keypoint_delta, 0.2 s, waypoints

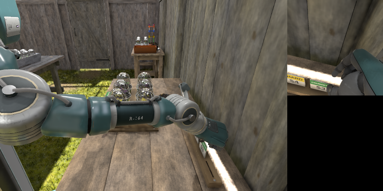R 211 366 423, 10 90 43, 99 -5 -13, 8, tips 15 30 124, 15 64 125, 7 44 74, -10 41 66, -22 39 59. Base. Camera 470, 0 43 90, 100 1 0

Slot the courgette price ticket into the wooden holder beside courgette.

R504522500506500500494501501t500505500i500496500m500500499r500500500l501500500 B500500500
